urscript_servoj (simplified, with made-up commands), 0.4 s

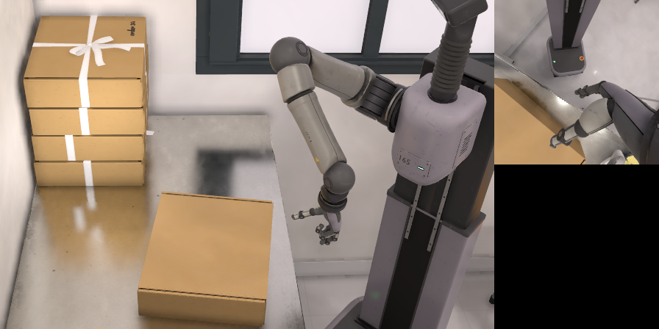R joints 131 30 41 127 -72 -59 -45, 354 -120 178, 28 -62 -74, -44 60 -67, 81, tips 12 -11 103, 20 86 105, 5 90 105, -8 34 55. Torso joints 828. Camera 1465 543 1409, -61 -48 -63, -65 76 5
servoj([2.2789, 0.5202, 0.7198, 2.2244, -1.2637, -1.0316, -0.7908])
rq_move(0)
set_thumb([0.012, -0.011, 0.103])
set_index([0.020, 0.086, 0.105])
set_middle([0.005, 0.090, 0.105])
set_ring([-0.008, 0.034, 0.055])
set_torso([0.828])

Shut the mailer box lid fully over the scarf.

halt
